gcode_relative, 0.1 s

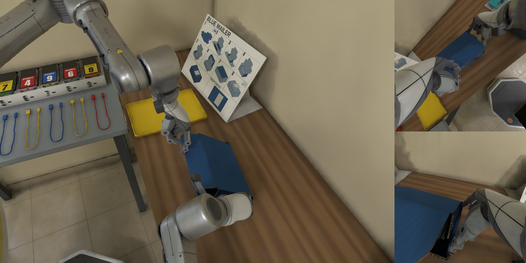R 632 -136 87, 13 41 -90, 94 -33 -2, 74, tips 9 -11 133, 16 112 134, 7 47 81, -11 44 72. L 521 49 239, -54 15 -83, -80 23 56, 0, tips 27 -85 101, 31 -119 131, 5 -43 70, -11 -41 63. Base. Camera 372 -407 795, 34 59 -74, 86 -50 -1

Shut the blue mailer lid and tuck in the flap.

T1 G91 G1 X0.0 Y0.0 Z0.0 A0.0 B0.0 C0.0 S59.5
T1 M100 (thumb) 0.0 2.0 0.1
T2 G91 G1 X-3.5 Y0.9 Z0.0 A0.4 B0.4 C-0.1 S0.0
